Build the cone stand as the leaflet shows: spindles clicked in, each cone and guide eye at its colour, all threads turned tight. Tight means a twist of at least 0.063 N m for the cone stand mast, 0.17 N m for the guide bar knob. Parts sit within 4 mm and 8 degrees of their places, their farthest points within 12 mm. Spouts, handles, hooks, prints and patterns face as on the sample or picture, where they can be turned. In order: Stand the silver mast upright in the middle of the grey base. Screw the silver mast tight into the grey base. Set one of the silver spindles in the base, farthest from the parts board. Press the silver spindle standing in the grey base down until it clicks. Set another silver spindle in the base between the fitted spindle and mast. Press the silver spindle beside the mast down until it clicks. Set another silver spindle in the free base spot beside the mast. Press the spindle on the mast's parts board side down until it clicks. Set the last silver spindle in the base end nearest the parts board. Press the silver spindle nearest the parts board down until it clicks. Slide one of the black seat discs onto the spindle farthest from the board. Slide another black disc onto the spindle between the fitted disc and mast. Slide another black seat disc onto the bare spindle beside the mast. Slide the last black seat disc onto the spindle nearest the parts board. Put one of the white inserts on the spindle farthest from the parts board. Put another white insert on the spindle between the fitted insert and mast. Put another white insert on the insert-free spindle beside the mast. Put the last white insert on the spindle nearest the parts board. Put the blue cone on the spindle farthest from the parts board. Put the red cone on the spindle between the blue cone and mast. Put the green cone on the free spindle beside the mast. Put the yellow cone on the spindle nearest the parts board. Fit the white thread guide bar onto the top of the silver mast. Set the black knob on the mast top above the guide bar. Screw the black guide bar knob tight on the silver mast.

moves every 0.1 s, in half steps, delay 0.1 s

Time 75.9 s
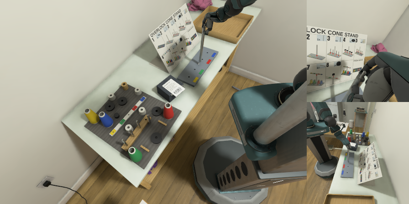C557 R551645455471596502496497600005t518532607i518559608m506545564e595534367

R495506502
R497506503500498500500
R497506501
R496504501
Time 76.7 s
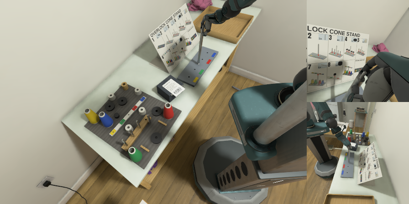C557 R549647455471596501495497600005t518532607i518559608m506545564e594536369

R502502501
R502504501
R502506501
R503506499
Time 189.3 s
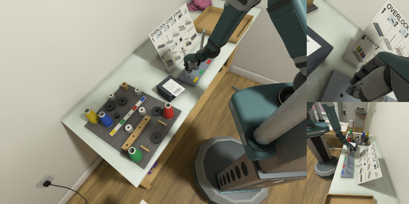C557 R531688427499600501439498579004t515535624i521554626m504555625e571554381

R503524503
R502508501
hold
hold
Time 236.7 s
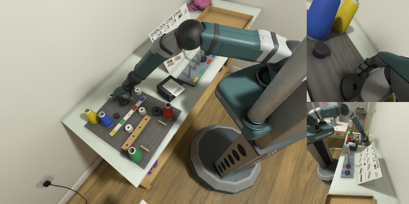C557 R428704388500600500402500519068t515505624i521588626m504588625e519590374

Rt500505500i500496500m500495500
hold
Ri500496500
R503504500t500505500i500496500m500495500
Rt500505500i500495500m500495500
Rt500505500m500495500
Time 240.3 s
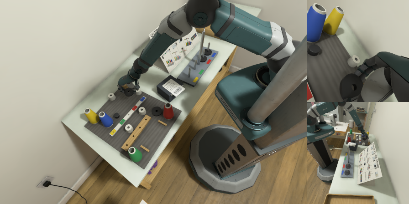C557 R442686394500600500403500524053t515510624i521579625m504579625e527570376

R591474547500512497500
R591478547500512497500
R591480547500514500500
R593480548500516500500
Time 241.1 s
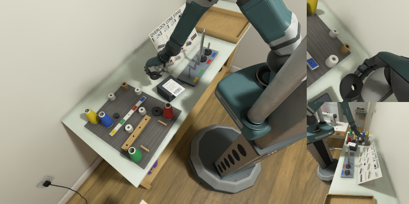C557 R482676414499600500411500545053t515510624i521579625m504579625e547548384

R593480548501518498500
R595480550501520498500
R595480550500522500500
R595480550498522499500
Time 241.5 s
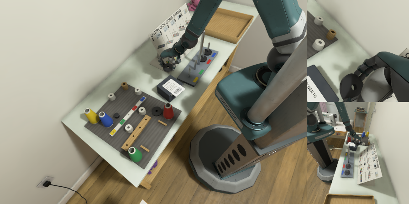C557 R502672423499600500418499558053t515510624i521579625m504579625e558541387

R595480550500524497500
R595482550501524498500
R595488550501524498500
R595494550501526498500
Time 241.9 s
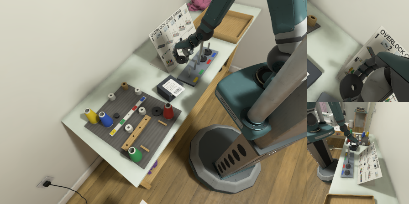C557 R521668433499600500430499571053t515510624i521579625m504579625e570536388

R589506548500526500500
R578518543501522498500
R560534533501516498500
R543544523501512498500
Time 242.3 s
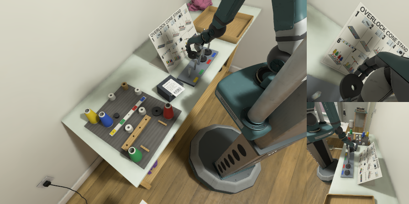C557 R538670442499600501443499582053t515510624i521579625m504579625e576535392

R524544514
R510536507
R506522502500502500500
hold
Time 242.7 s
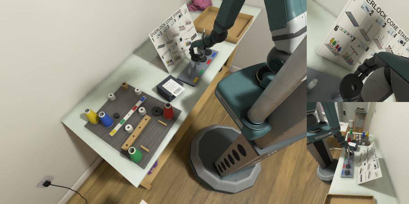C557 R543678444500600501447499585053t515510624i521579625m504579625e574541401

hold
hold
R499502502500498497500
R499506502500496497500
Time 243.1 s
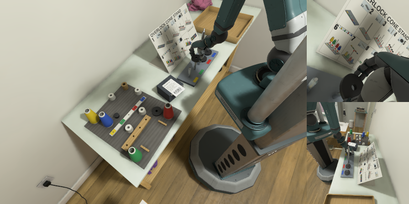C557 R543679444500600501447499585053t515510624i521579625m504579625e574541402

R499510502500496497500
R499512502500496497500
R500516500
R500522500
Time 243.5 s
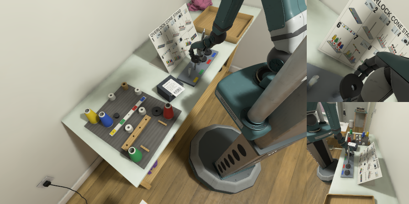C557 R543681444502600500445501583053t515510624i521579625m504579625e573543403

R500532500
R500542500
R500546500
R500548500
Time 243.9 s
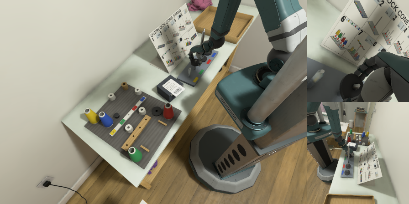C557 R543689444502600500445501583053t515510624i521579625m504579625e569548408

R500550500
R500546500
R500538500
R500528500t501502500
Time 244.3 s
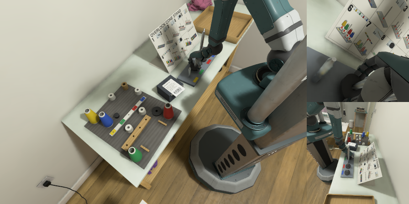C557 R543699444502600500445501583053t515510624i521579625m504579625e565557415

R501514498t500501500i500499500
Rt500499500i500501500m500501500
Rt500497500i500504500m500504500
Rt500495500i500506500m500506500
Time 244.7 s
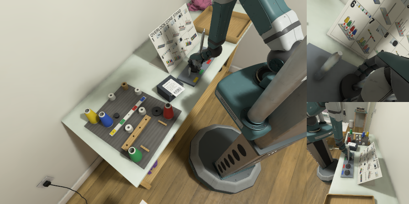C557 R543702444502600500445501583055t515509624i521579625m504579625e563561418

Rt500490500i500514500m500515500
Rt500494500i500514500
Rm500512500
Ri500501500
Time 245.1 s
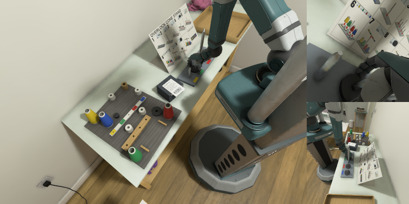C557 R543702444502600500445501583076t515501624i521593625m504592625e564561418

hold
Ri500497500
Rm500500499
hold
Rm500498500
Rm500497501
Rm500497501
hold
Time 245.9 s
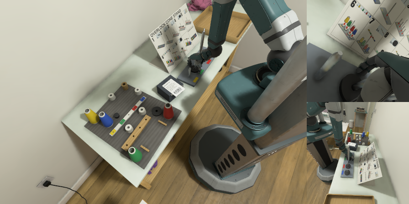C557 R543702444502600500445501583076t515501624i521592625m504594625e563561418

Rm500497500
hold
hold
R503502500
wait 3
R500482500m499498500
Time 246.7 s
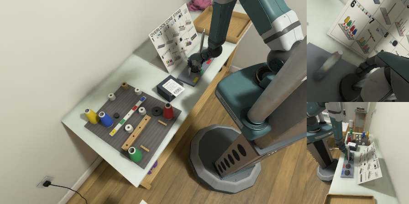C557 R543702444502600501445501583076t515501624i521592625m505592625e564561418

R500460500
R500434500m499500500
R500416500t500501500i500499500m500499500
R500412500t501504500i500497500
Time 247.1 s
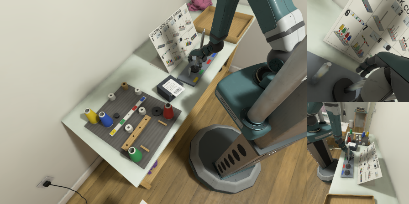C557 R543691444502600500445501583075t515501624i521592625m503591625e567553413

R496416499m501498500
R480428493502494501500i500497500
R464442485505490503500t500501500i500499500
R442456474507484505500
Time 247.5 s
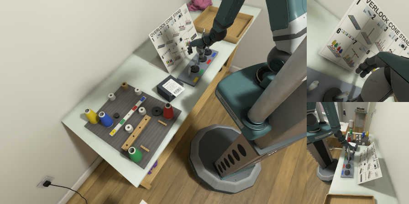C557 R540674443501600502442499582069t515505624i521589625m504589625e574539399

R423468463509478509500
R414480452510476510500
R411490442509474511500
R412500433511474512500
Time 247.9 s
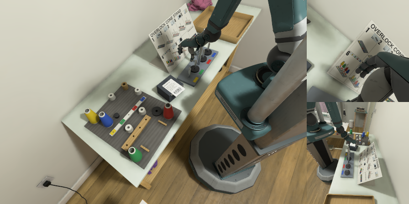C557 R524668435495600508430490571069t515505624i521588625m504589625e572536391

R416506428510474514500
R420508422510474514500
R427510417508474516500
R433510411507474515500
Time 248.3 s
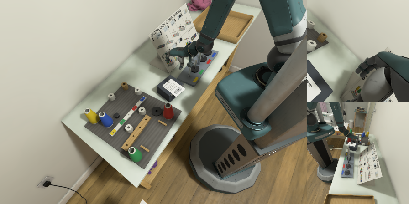C557 R506669420483598514419478555069t515505624i521588625m504589625e563539387

R438510407507474515500
R446510406506474516500
R452510408504476515500
R461508416504478512500
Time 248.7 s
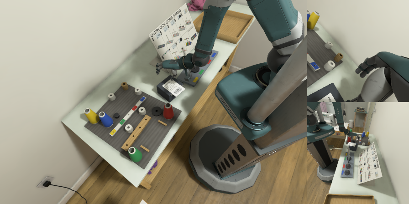C557 R494671401470594514413467537069t515505624i521588625m504589625e552543381

R474506430502482511500
R486504458500490507500
R494502484
hold
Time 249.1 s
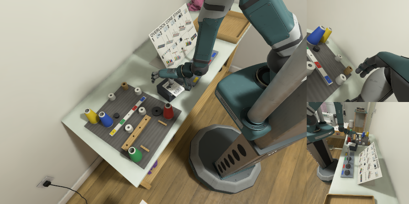C557 R489672390463592512412461528069t515505624i521588625m504589625e546547376

hold
B501500499
B505500496
B510500491
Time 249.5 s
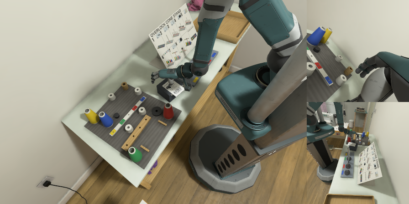C557 R488672390463592512412461528069t515505624i521588625m504589625e546547376

B511500488
hold
hold
hold
